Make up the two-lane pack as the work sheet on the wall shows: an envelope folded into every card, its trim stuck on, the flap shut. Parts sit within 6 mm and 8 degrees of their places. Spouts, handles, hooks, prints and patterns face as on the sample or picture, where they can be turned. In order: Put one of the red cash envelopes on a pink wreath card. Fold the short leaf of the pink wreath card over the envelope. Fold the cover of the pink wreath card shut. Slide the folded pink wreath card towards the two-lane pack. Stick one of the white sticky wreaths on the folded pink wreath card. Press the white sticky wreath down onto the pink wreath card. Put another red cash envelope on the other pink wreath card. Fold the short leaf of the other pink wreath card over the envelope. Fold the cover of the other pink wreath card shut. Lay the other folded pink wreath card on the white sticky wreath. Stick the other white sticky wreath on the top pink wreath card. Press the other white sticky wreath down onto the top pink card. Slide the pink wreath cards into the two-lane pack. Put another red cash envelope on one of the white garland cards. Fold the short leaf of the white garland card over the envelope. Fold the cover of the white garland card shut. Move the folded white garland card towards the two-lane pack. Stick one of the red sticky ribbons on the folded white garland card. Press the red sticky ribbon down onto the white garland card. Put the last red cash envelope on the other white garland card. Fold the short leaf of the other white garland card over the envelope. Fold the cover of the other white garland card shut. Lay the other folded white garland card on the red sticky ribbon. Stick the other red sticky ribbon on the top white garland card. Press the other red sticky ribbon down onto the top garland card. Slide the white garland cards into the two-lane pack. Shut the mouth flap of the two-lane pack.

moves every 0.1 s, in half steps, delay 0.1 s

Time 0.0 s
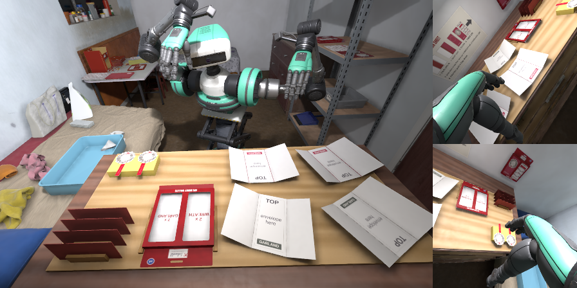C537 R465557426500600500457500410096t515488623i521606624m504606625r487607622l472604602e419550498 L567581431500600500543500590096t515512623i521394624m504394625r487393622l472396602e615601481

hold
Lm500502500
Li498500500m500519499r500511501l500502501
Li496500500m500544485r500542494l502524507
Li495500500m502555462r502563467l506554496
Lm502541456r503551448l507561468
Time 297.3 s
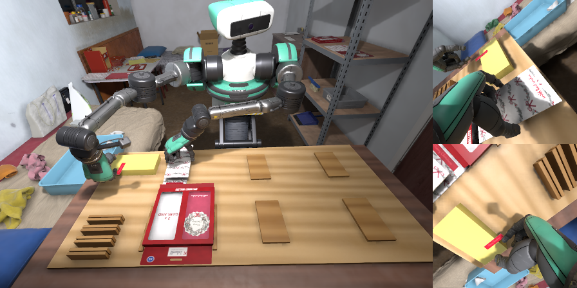C537 R402617373480551584500585448015t515526624i515568625m506544574r490540566l479539559e426569426 L456629391503600500600497498056t515500624i515404625m506456567r490459560l478460554e559580413

hold
hold
hold
hold
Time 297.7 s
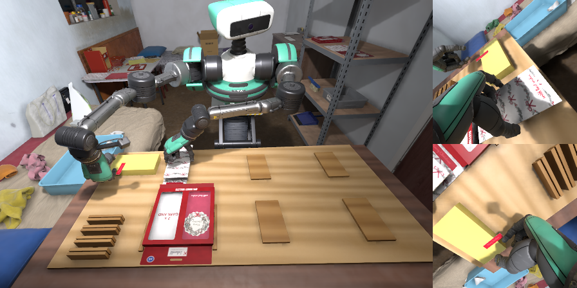C537 R403617373479551584499585448015t515526624i515568625m506544574r490540566l479539559e426569426 L457629390503600500600497498056t515500624i515404625m506456567r490459560l478460554e559580413

hold
hold
hold
R500506498t500502500i500499500 L499502496
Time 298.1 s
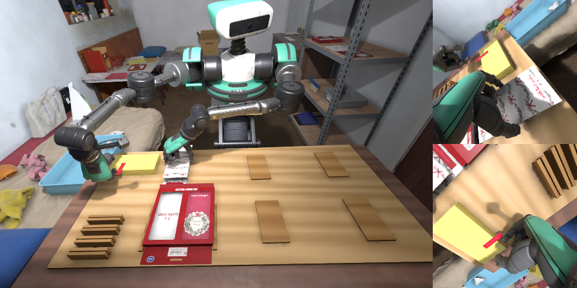C537 R402617373479551584499585448015t515526624i515568625m506544574r490540566l479539559e426569426 L456629390503600500600497498056t515500624i515404625m506456567r490459560l478460554e559580413

R499514496t500503500i500498500r500500499 L498508488502500500500
R499522496t500507499i500494499m500500497r500500497l500501498 L497514478504500499500
R499526496t500501500i499500500m499500500r499500500l500501500 L497516468506500501500
R498530498t500505499i500496499m500500499r500500499 L496514464
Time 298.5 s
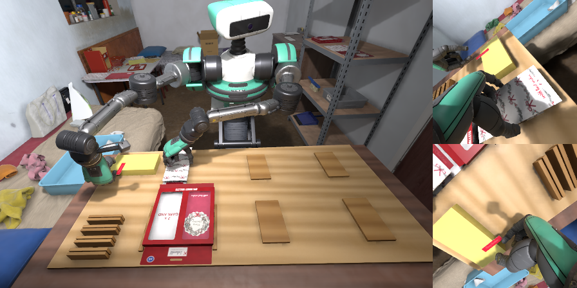C537 R402621372480551584499585448009t515530624i515564625m506544573r490540565l479539558e428571425 L456631386503600502600497498056t515500624i515404625m506456567r490459560l478460554e556582414

R500532498t500498500i500501500m500500502r500500501l500500501 L498508464504500499500
R498530500498500500500m500500501r500500501 L499504470500500500500
R500526502i500502501 L500504476498500500500
R497520509 L500504486496500501500
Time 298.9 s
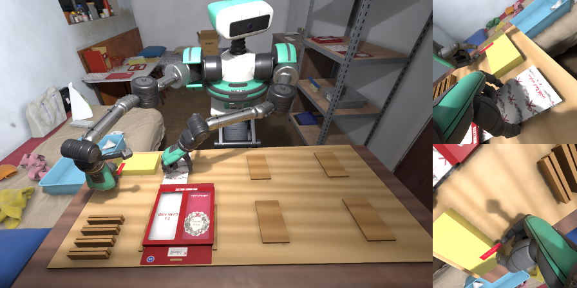C537 R402627372479551583499585448011t515529624i515565625m506544574r490540566l478539559e428574425 L455632380503600503600497497056t515500624i515404625m506456567r490459560l478460554e551584416

R500512512 L501504492496500501500
R500504514 L500502498496500501500
R502500512
L500498500
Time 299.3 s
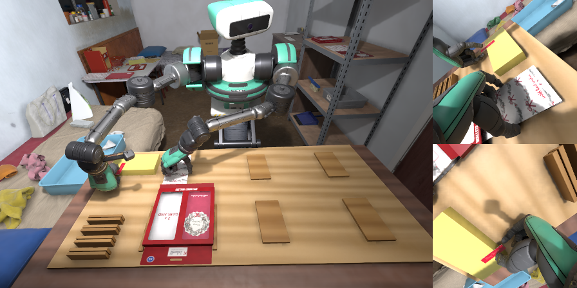C537 R402629374479551583499585447012t515528624i515566626m506544574r490540566l478539559e423574428 L455633379502600501600498497056t515500624i515404625m506456567r490459560l478460554e551584416

hold
hold
hold
Rt500504500i500494500 Lt500497501i500503501
Lt501500500i500501500
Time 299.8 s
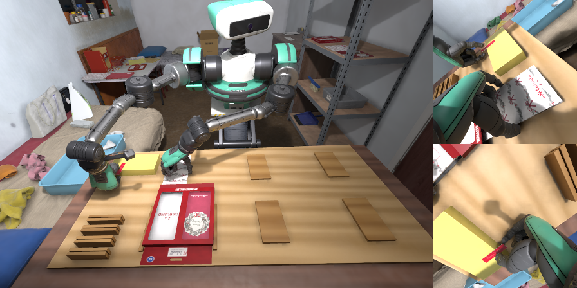C537 R402629375479551583499585447010t515529624i515565626m506544574r490540566l478539559e422574428 L455633379502600501600498497056t515501624i515403625m506456567r490459560l478460554e551584416

R498500500t500504501i500494500 Lt500501500i500499500
Rt500503501i501494500 Lt500502500i500498500
R500498500t500504500i501494500 Lt500502500i500498500
Rt500506500i501494500 L500496500t500503500i500497500
